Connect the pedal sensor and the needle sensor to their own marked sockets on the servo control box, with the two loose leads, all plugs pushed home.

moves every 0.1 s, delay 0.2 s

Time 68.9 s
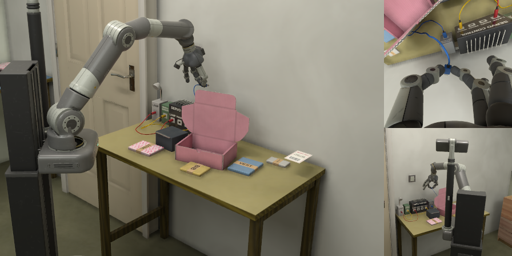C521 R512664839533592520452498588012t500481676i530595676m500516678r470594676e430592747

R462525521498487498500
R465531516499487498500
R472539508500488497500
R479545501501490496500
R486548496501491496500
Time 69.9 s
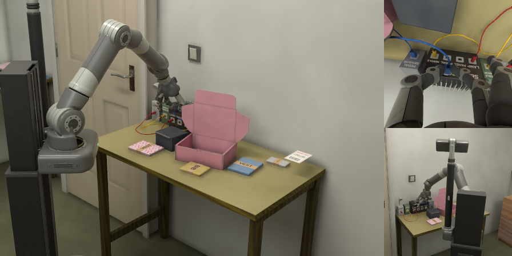C521 R486706849534589531422508562012t500481676i530595676m500516678r470594676e425592752

R504534501501498499500
R505522502501499499500
R504510500
hold
hold
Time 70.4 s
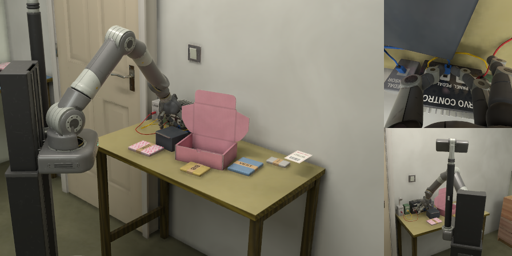C521 R488724850534588534420509559012t500481676i530595676m500516678r470594676e429599759

hold
hold
R503500503501499500500t500516493m500475488r500501500
R507499506502498501500t500520491m500469485
R507500506t500521491m500468484
R505500505501499500500
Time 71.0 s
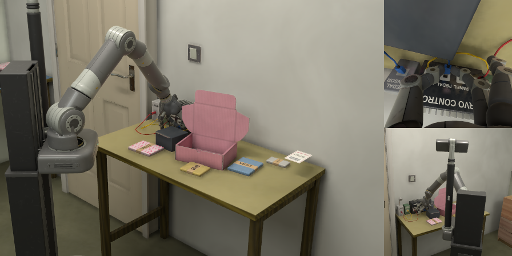C521 R488724850535587535419509558012t500481676i530595676m500516678r470594676e430600760

R503499505r500498500
R504500504
R504500503
hold
hold
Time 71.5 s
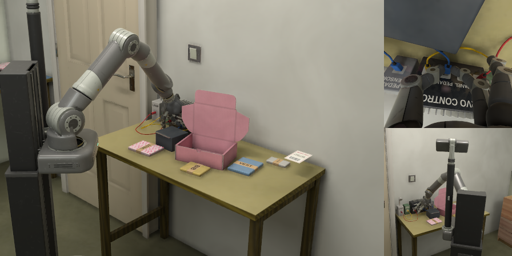C521 R491724852533587537418507557011t500481676i530595676m500515678r470595676e433602759

R501500501t500517493m500474488
R499500499t500515494m500478490
R499500499499502499500t500513495m500480492
R499500498498503498500t500512496m500482493
R498500499499502498500t500511496m500484494
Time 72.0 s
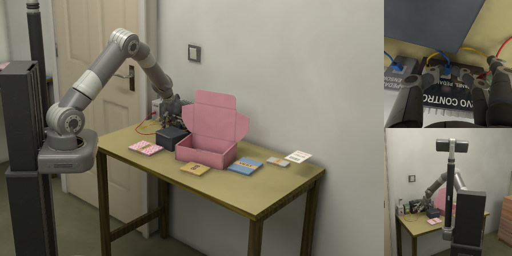C521 R491724852533587537418507557011t500481676i530595676m500515678r470594676e433601759

Rt500510496m500485494
R500500500
Rt500510496m500486494
Rm500486495
R501500500t500509497m500487495
